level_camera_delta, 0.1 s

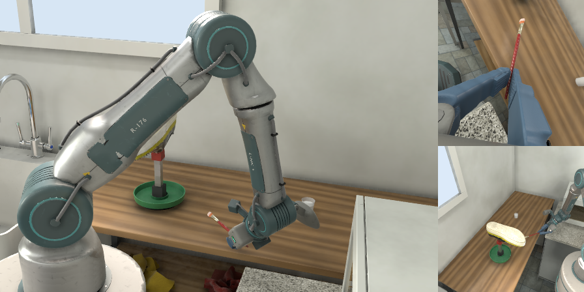R 74 648 1008, -21 71 68, 84 -22 50, 4. Base. Camera 692, 1 36 93, 100 -3 0

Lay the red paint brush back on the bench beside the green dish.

R521467535492477491496 B500500500
